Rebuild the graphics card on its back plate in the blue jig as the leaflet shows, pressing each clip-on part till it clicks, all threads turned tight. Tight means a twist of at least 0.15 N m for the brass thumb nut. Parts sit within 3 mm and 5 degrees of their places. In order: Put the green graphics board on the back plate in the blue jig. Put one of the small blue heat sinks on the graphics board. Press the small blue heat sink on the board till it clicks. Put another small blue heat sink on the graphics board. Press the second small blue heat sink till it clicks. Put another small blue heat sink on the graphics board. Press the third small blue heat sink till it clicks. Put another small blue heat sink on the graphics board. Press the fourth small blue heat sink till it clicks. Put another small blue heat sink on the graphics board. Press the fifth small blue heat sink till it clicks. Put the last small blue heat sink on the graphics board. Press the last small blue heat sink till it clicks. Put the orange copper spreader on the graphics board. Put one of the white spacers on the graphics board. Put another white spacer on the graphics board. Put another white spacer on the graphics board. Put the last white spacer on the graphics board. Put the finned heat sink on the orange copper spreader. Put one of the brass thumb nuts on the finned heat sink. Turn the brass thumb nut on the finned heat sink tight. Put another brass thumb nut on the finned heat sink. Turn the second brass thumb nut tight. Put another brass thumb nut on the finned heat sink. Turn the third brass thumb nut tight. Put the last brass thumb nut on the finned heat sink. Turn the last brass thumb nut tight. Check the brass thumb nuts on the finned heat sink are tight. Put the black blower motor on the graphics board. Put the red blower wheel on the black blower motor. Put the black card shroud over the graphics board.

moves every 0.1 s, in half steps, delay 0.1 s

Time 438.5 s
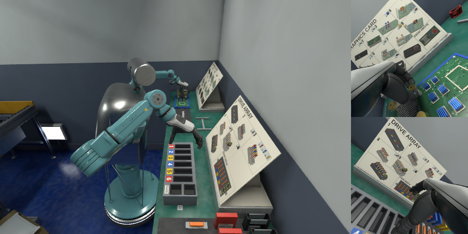C531 R505615388500600500598500482096t515488623i521606624m504606625e429599352 L516661616513599500401513500016t518468624i524438625m506438625e414619617

L499498498501428502500t500501500
L502500499500418500500m500499500
L504502498501414497500i500499500
L504502498502412499500
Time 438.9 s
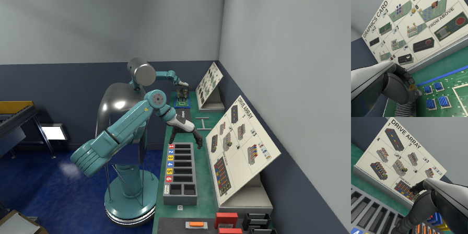C531 R505615388500600500598500482096t515488623i521606624m504606625e429599352 L516661616511599505410512458019t518470624i524436625m506436625e417618617

L502502499502430499500i499500500
L502502499502464499500i500501500e538492500
hold
Lt500499499
